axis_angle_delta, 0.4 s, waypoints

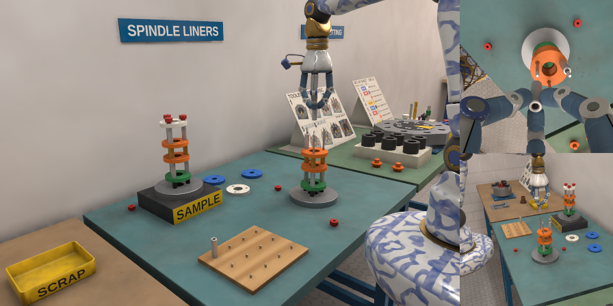R 476 -79 1128, 0 1 -100, 48 -88 -1, 10, tips 0 -13 146, 11 6 146, -11 6 146. Base. Camera -78 755 1289, 71 -64 -29, -68 -73 -4

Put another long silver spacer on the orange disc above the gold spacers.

position: 0.0 -0.4 -4.5; rotation: 0.95 0.33 0.00 1.8; gripper: 0.0; thumb: 0.0 0.4 -0.2; index: -0.5 -0.3 -0.3; middle: 0.4 -0.4 -0.3
